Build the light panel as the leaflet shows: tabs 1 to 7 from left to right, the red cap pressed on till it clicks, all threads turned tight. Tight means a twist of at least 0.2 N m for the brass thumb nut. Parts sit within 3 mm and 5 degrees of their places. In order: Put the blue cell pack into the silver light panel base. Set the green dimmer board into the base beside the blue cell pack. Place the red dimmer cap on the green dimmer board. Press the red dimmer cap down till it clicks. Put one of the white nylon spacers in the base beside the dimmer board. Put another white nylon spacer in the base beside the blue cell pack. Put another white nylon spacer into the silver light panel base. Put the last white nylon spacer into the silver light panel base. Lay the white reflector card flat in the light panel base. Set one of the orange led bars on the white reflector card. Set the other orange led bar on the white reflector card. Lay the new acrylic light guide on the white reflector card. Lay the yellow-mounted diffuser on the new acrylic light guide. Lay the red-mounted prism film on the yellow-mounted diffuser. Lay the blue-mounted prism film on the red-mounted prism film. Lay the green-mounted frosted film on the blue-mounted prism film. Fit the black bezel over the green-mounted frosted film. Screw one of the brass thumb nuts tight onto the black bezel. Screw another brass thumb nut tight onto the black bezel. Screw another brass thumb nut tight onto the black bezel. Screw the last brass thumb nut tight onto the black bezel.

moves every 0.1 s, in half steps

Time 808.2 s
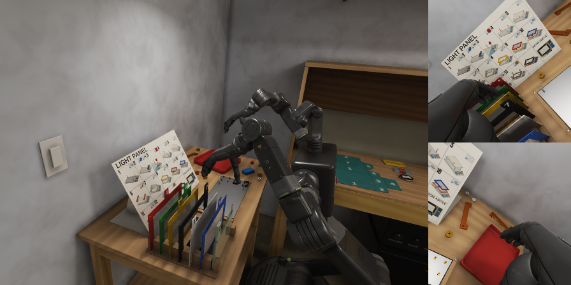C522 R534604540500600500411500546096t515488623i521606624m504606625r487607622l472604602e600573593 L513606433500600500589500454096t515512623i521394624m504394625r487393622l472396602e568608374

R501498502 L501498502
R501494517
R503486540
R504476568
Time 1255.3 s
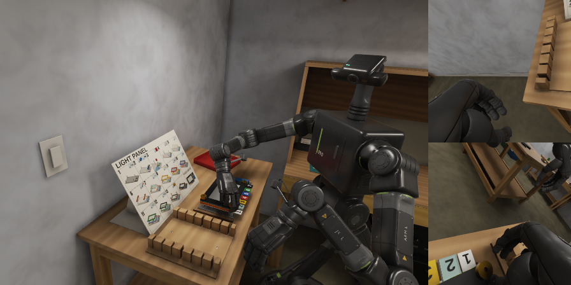C522 R525650451502600493533493406031t511524624i524570625m507569625r490540566l479539560e552610542 L537634372500600500593500537018t515470625i521437625m504436626r487436621l473435609e617633355

R516502533513488506500t504500500
R511500522511492505500
hold
R501498502
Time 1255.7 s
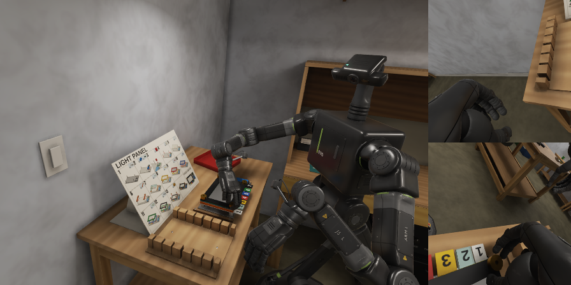C522 R526650455499600500538500408031t515523625i524570625m507569625r490540566l479539560e552609543 L537634372500600500593500537018t515470625i521437625m504436626r487436621l473435609e617633355

hold
Rt500502500
Rt500507500i499494501m500494501
Rt500506500i499489501m500490501
Rt500505500i500493500m500495500
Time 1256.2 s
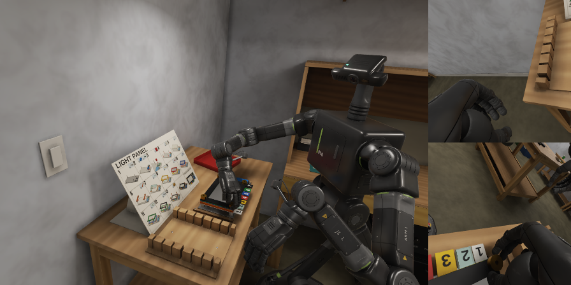C522 R526650455499600500538500408022t515528625i524565626m507565626r490540566l479539560e551609543 L537634372500600500593500537018t515470625i521437625m504436626r487436621l473435609e617633355

Rt500501499i500497499m500497499
Rt501512496i499494497m499495497r500500499l500500498
Rt502522493i498489497m499490496r500500497l500500497
Rt503527490i498486495m499488494
Rt503525491m500488495r500500497l501500497
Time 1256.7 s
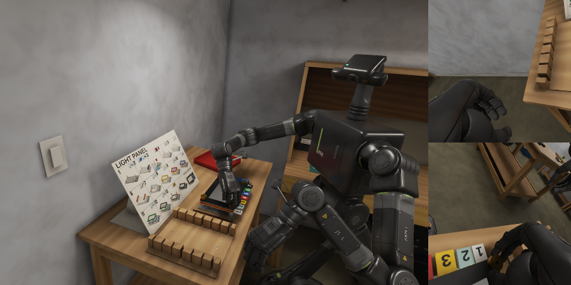C522 R526651455499600500538500408018t514530624i524563626m506562625r490540564l479539558e552609543 L537634372500600500593500537018t515470625i521437625m504436626r487436621l473435609e617633355

R503496503500512500500t503518495i498489497m500492497r500500497e501494513
R503496503500526500500t504517495l501501498
R503496503498538499500i498490497r500500497l500500498
R503498503498542499500t504518494l500500498
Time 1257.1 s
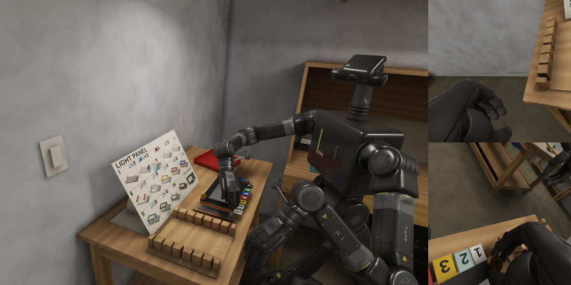C522 R526650455499600500525500403018t514530624i524563626m506562625r490540560l479539555e552608546 L537634372500600500593500537018t515470625i521437625m504436626r487436621l473435609e617633355

R503496503498542499500r500501497l500500498
R503496503500540500500t504521493i498488496m500490496l500501498
R504498501500540500500t504523492i497486495m499489495
R504498501500542500500t505525490m499488494r499501498l500501499
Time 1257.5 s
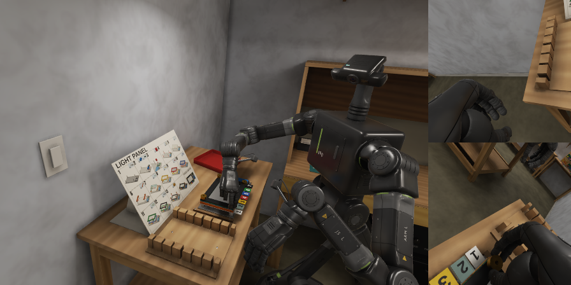C522 R526651455500600500497500400017t514531624i524563626m506562625r491541558l479540552e554609551 L537634372500600500593500537018t515470625i521437625m504436626r487436621l473435609e617633355

R504496501500542500500i497486495l500501499
R504496501500542500500i498485495m500489495r499501499
R504496501500542500500r500502499l500501499
R504496501500542500500
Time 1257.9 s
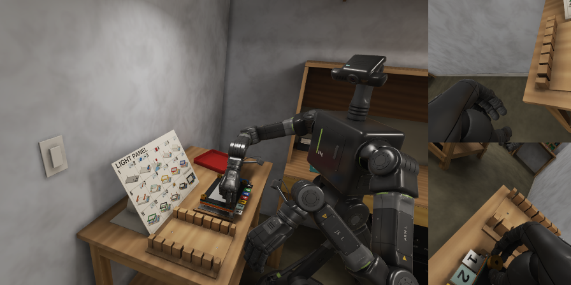C522 R526651455500600500469500405017t514531624i524563626m506562625r490542556l478541551e556610553 L537634372500600500593500537018t515470625i521437625m504436626r487436621l473435609e617633355

R504496501500540500500e504506501
R504496501500540500500
R504496499499542502500
R504496499499542502500
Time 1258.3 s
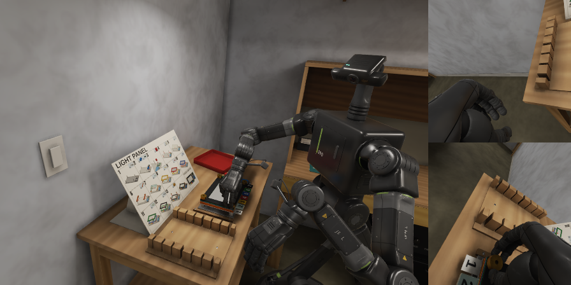C522 R527651455500600500444500417017t514531624i524563626m506562625r490543556l478542551e557612552 L537634372500600500593500537018t515470625i521437625m504436626r487436621l473435609e617633355

R504496499500542500500
R504496499500542500500
R504496499500546500500t504524492
R504496499500554500500
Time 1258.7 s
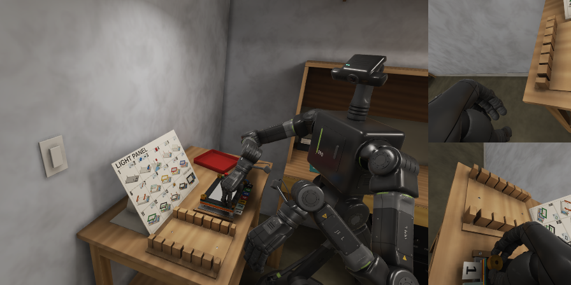C522 R527651455499600499423499437017t514531624i524563626m506562625r490543556l478542551e557616549 L537634372500600500593500537018t515470625i521437625m504436626r487436621l473435609e617633355

R505496497500560500500e494518455
R505496497500562500500t505523492i497486495m500490496
R505496497500562500500
R505496497500562500500t505522492i498487495m500491496
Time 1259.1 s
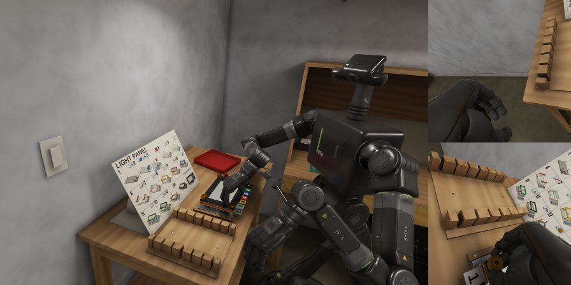C522 R527651455499600499404499472017t514531624i523563626m506562625r490543556l478542551e557620540 L537634372500600500593500537018t515470625i521437625m504436626r487436621l473435609e617633355

R503496497500562500500
R503496497500562500500t504519494i498488496m500492497
R503496497502546501500t502509498i499495499m500496499e497510449
R503496497502526501500t501500500i499500500m499500500
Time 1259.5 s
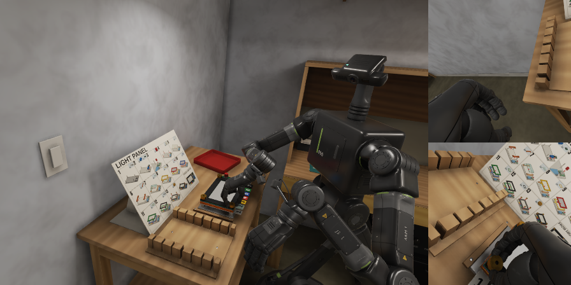C522 R527651455499600499401499511018t514530624i523563626m506563625r490543556l478542551e557624529 L537634372500600500593500537018t515470625i521437625m504436626r487436621l473435609e617633355

Rt500499500i500501500m500501500
R502498501501498498500t501499500i500502500m500501500
R502498501501464498500t501499500i500502500m500502499
R501498502500420500500t501497500i500504500m500503499
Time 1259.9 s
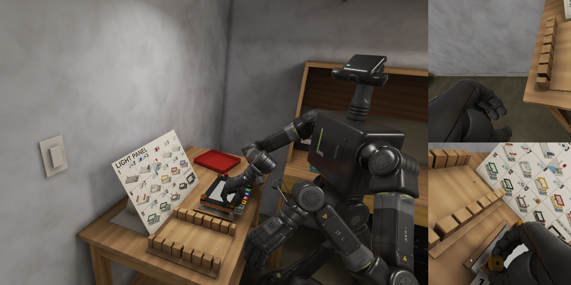C522 R527650454500600500400500507023t514528624i523566626m506565626r490543556l478542551e556623529 L537634371500600500593500537018t515470625i521437625m504436626r487436621l473435609e617633355

R500498506500386500500t501495500i500505500m500505499r500498504l500499504e499460608
R500500508500376500500r500499504l500499503
R500498506500378500500i500501499r500498507l501498505
R501498502500384500500r500499504l500500503e494444565
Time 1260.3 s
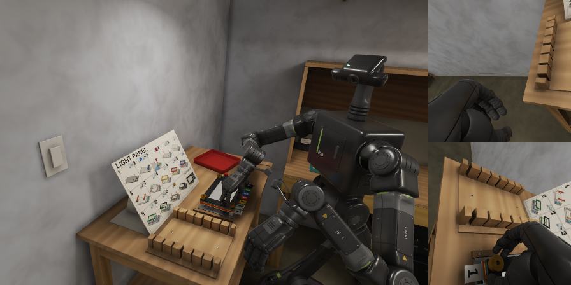C522 R527651455500600500417500444031t515524624i523570626m506570625r490542559l478541554e557615548 L537634372500600500593500537018t515470625i521437625m504436626r487436621l473435609e617633355

R499496502500390500500r500500503l500500503
R498496501498396499500r500500502l500500503
R498496501498398499500t500503500i500499500m500499500r500499503l501499503
R498498501498398499500t500508500i500494500m500493500r500499503
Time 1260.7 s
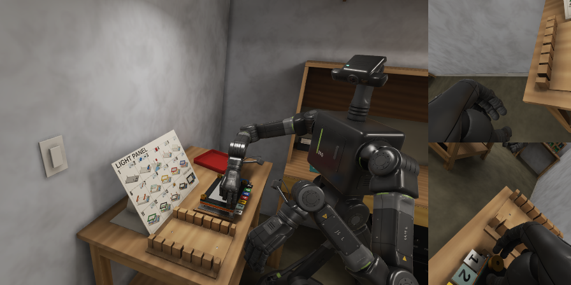C522 R527650455500600501484501401031t515524624i523569625m506570625r490541564l478540558e554607552 L537634372500600500593500537018t515470625i521437625m504436626r487436621l473435609e617634355

R498498501498396499500t500506500i500495501m500494501
R500496500498416499500t501507498i500497499m500497499r500500499
R502496501498452499500t502515495i499493498m500495497r500500497l500500498
Rt502523491i499488496m500491495
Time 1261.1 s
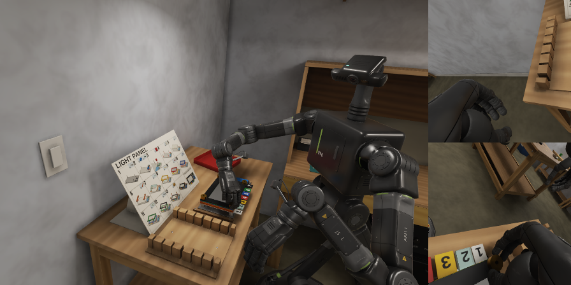C522 R526650455500600500537500407019t516531624i523566625m506564624r490540565l479539559e550606545 L537634371500600500593500537018t515470625i521437625m504436626r487436621l473435609e617634355

Rt502524491m500491496r500500497l501500497
Ri498488496m500491497r500500497
R502496501500502500500i498488496r500500497l501501498
R502496501500516500500r500500497l500500498
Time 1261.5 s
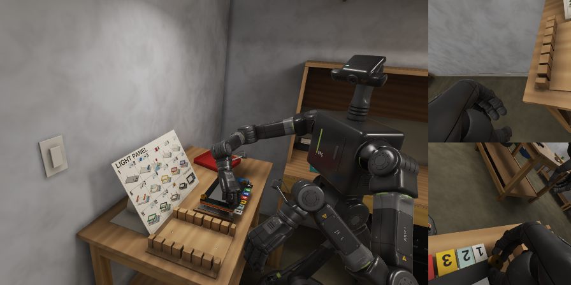C522 R526651455500600500538500407017t516532623i524565625m506563624r490540561l479539556e550606544 L537634372500600500593500537018t515470625i521437625m504436626r487436621l473435609e617634355

R502496501499530502500r500500497l500500498
R504496501499540502500t502523491l500500498
R502496501500540500500e509494527
R502496501500542500500r500501498l500501498
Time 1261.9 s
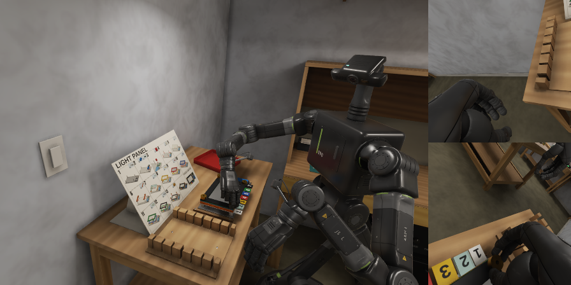C522 R527651455500600500516500401017t514532623i524564625m506563624r490540558l479540553e552606549 L537634372500600500593500537018t515470625i521437625m504436626r487436621l473435609e617634355

R502496501500542500500t503516495i498492498m500494498
R502496501500542500500t503515495
R502496501498542499500r499501499l500501499
R502498501499542502500
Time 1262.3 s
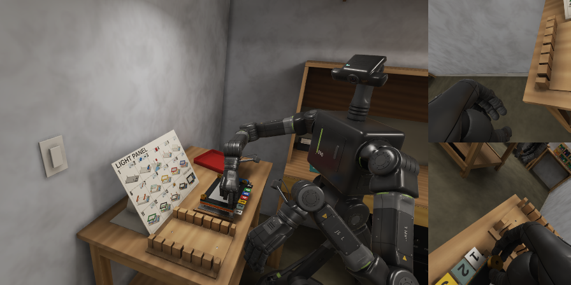C522 R527650455500600500488500401017t514532623i524565625m506563624r490541557l478541552e554605553 L537634372500600500593500537018t515470625i521437625m504436626r487436621l473435609e617633355

R502498501499542502500t504516495r499502499l500501499
R502498501500540500500t504519494i498491497m499493497
R504498501501542498500t505521493i498490497m499492497
R504498501500542500500t506524491i498489496m499491496r500501500
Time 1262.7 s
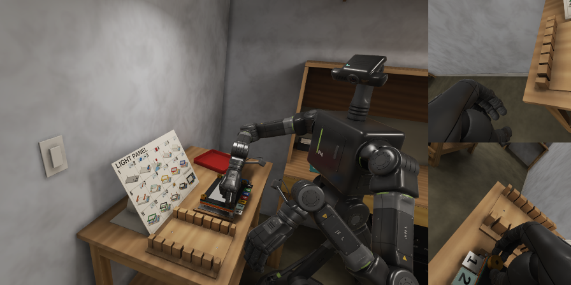C522 R527650455500600500461500408016t513532623i524564625m506563624r490543556l478542551e555607554 L537634372500600500593500537018t515470625i521437625m504436626r487436621l473435609e617633355

R502498501500542500500t507520493i499490497m500492497e500508494
R502498501500542500500t507522492i498489497m500491496
R502496499500542500500t508523491
R502496499500542500500
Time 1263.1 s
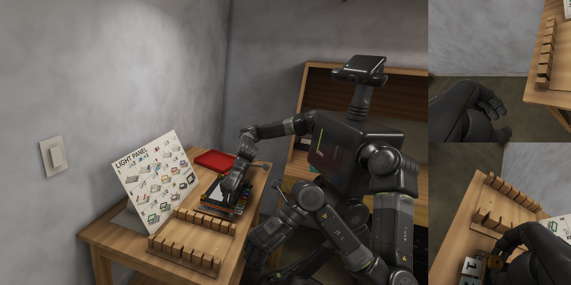C522 R527650455499600500437500422016t512532623i524564625m506562624r490543556l478542551e555609552 L537634372500600500593500537018t515470625i521437625m504436626r487436621l473435609e616634355

R502498501500544500500
R502498501500550500500
R502496499500554500500
R502496499500546500500t510523491i498489496
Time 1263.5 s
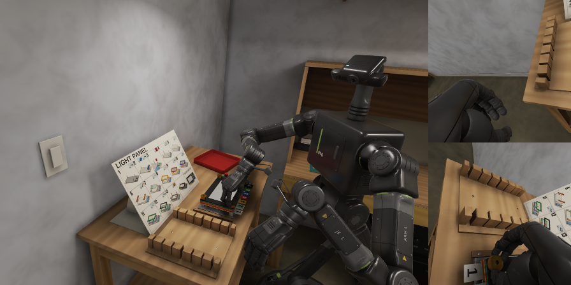C522 R527650455500600500416499446016t511533623i524564625m506563624r490543556l478542551e555613547 L537634372500600500593500537018t515470625i521437625m504436626r487436621l473435609e616634355

R502496501500534500500
R502498501500524500500t513523491m500490495
R502498501500522500500
R502496501500522500500e495500480
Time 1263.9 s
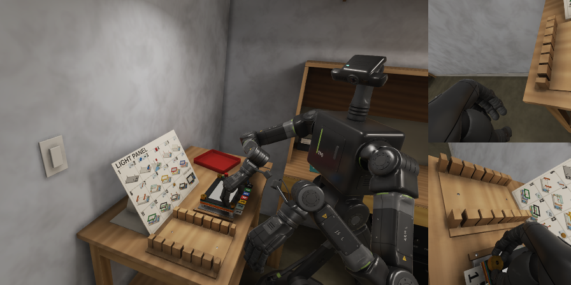C522 R527651455499600500408499461016t510533623i523563625m506563624r490543556l478542551e555616543 L537634372500600500593500537018t515470625i521437625m504436626r487436621l473435609e616634355

R502496501500522500500
R502496501500522500500t514524491m499489496
R502498499500522500500
R501498502500496500500
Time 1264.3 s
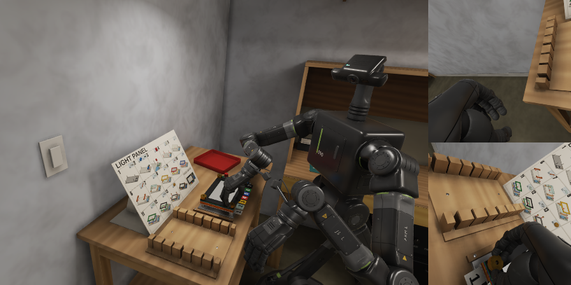C522 R527651455499600499403499476016t510533623i524563625m506563624r490543556l478542551e554616540 L537634372500600500593500537018t515470625i521437625m504436626r487436621l473435609e617633355

Rt515524490m500489495
hold
hold
R502498499500500500500
R502498499500502500500
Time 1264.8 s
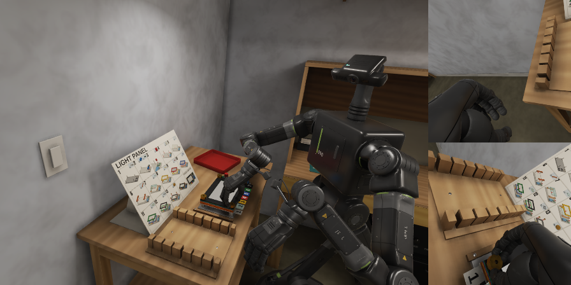C522 R527651456499600500404499471016t513533623i524564625m506562624r490543556l478542551e554616542 L537634372500600500593500537018t515470625i521437625m504436626r487436621l473435609e617633355

R502498499500508500500t514524490i498488496
R502498499500512500500
R502498499500516500500
R502498499500516500500
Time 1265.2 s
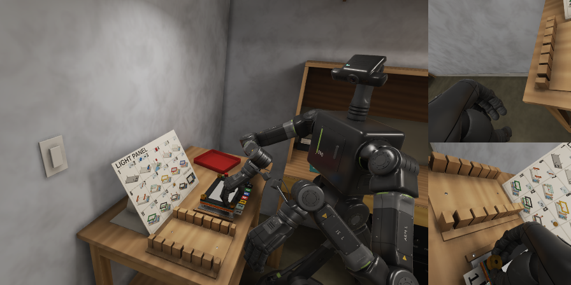C522 R527651456499600500403499477015t513533623i524564625m506562624r490543556l478542551e554616540 L537634372500600500593500537018t515470625i521437625m504436626r487436621l473435609e617633355

R503498497500512500500
R503498497500508500500
R503498497500506500500t516524490m499490495
R503498497498506499500
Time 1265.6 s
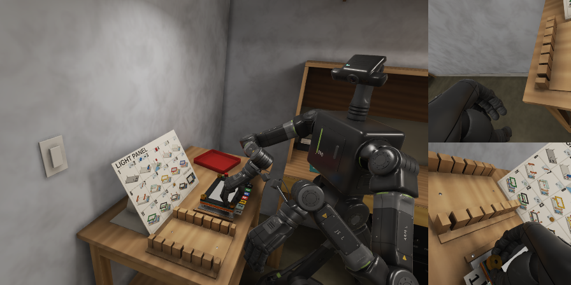C522 R527651456499600500402499482015t513533623i524564625m506562624r490543556l478542551e554617538 L537634372500600500593500537018t515470625i521437625m504436626r487436621l473435609e617633355

R502498501500500500500
hold
Ri497486496m500493497
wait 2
R502498501500500500500
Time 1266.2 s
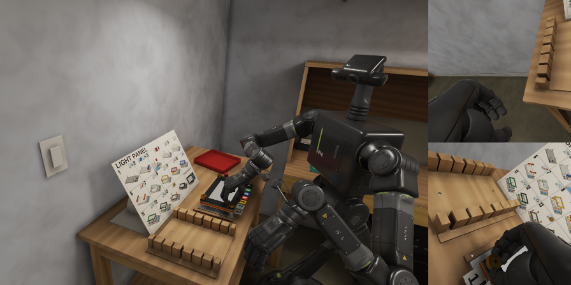C522 R527650456499600500402499482014t514533623i525565625m505559622r490543556l478542551e554617539 L537634372500600500593500537018t515470625i521437625m504436626r487436621l473435609e617633355

hold
Ri496485494m500496498
hold
R502498501500500500500
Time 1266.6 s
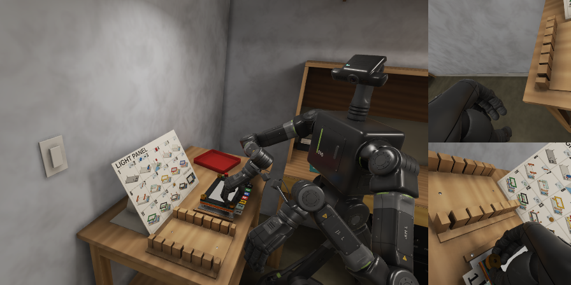C522 R527650456498600500402498482014t515533623i524566625m505558622r490543556l478542551e554617539 L537634372500600500593500537018t515470625i521437625m504436626r487436621l473435609e617633355

hold
hold
hold
hold
R501498498500490500500t508513496i499491498m500498500
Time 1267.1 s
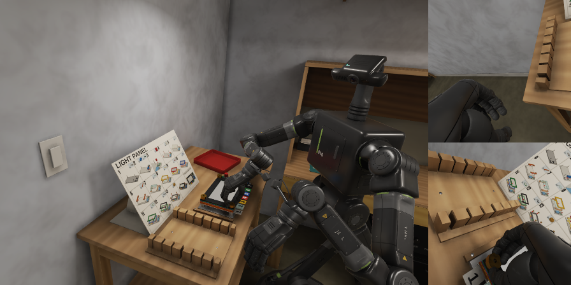C522 R527651456498600500402498481014t515533623i523566625m505558622r490543556l478542551e554617539 L537634372500600500593500537018t515470625i521437625m504436626r487436621l473435609e617633355

R501498496500478500500t501501500i500499500m500499500
R501498496500474500500t500499500i500501500m500501500
R503498497500480500500t500499500i500502500m500502500
R503498497500488500500t501499500i500502500m500503500
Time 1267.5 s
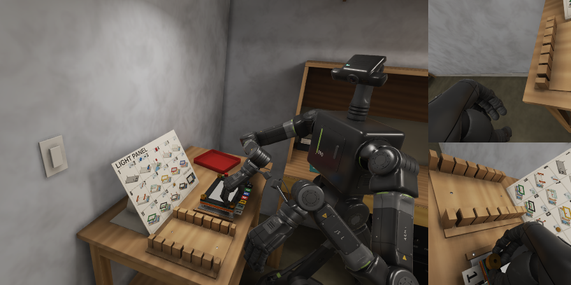C522 R527650456498600500406498467017t515531624i524568625m505559622r490543556l478542551e555616543 L537634372500600500593500537018t515470625i521437625m504436626r487436621l473435609e617633355

R503494497500492500500t501498500i500503500m500504501
R502472499t501491500i500506500m501510502r500499502l500499501
R503444505t500490500i500504500m501513503r500500504l501498505
R497420524501500498500t500493500i500501500m501511502r500499504l500499504
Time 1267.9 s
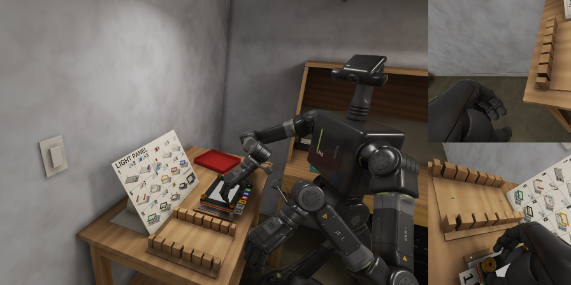C522 R527646456498600500407498465032t515524624i524573625m506568624r490542558l478541552e554614543 L537634372500600500593500537018t515470625i521437625m504436626r487436621l473435609e617633355

R495410548m501504501r500498506l501498504e488450534
R491410570r500498505l501498503
R490416582r500500503l501499503
R488420588r500500502
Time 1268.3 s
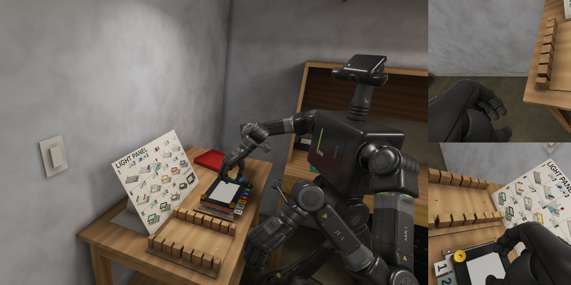C522 R525627469499600500406499465036t515521624i524572625m507572625r490541564l479539558e553604552 L537634372500600500593500537018t515470625i521437625m504436626r487436621l473435609e617633355

R489420586r500500502l500500501
R486418587501500498500l500500501
R487420586l500500501
R487422586
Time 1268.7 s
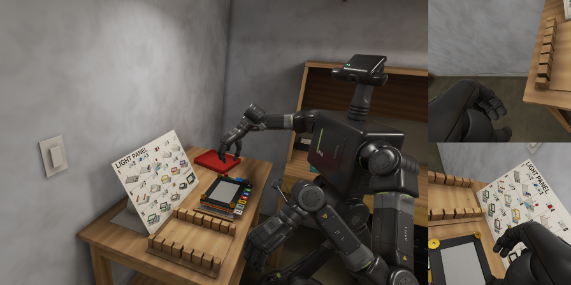C522 R522612486500600500406499465036t515521624i524572625m507572625r490541566l478539559e557596565 L537634372500600500593500537018t515470625i521437625m504436626r487436621l473435609e617633355

R490430582
R492460566
R495494546
R498510522
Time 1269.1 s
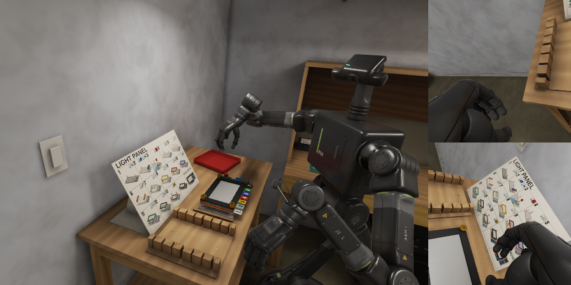C522 R521606498500600500406500465036t515521624i524572625m507572625r490541566l478539559e563591574 L538634372500600500593500537018t515470625i521437625m504436626r487436621l473435609e617633355

hold
R500500500
hold
hold
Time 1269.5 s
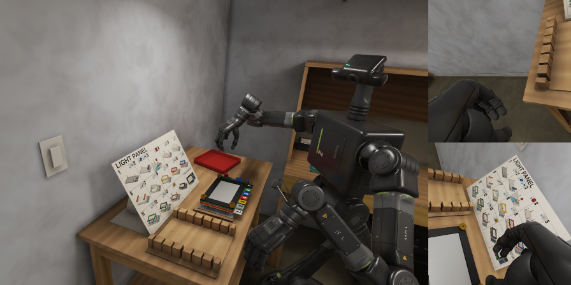C522 R521606498500600500406500465036t515521624i524572625m507572625r490541566l478539559e564592575 L537634372500600500593500537018t515470625i521437625m504436626r487436621l473435609e617633355

hold
hold
hold
hold
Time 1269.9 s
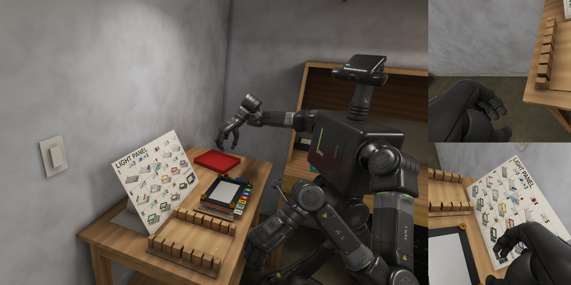C522 R521606498500600500406500465036t515521624i524572625m507572625r490541566l478539559e564592575 L537634372500600500593500537018t515470625i521437625m504436626r487436621l473435609e617633355

hold
hold
hold
hold
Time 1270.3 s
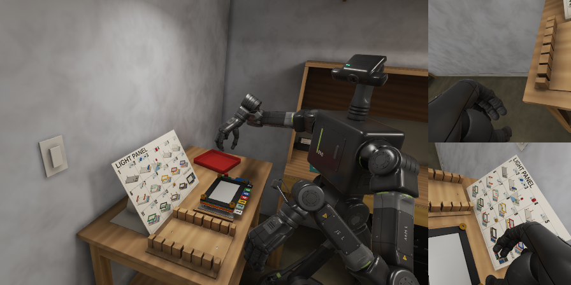C522 R521606498500600500406500465036t515521624i524572625m507572625r490541566l478539559e564592575 L537634372500600500593500537018t515470625i521437625m504436626r487436621l473435609e617633355

done
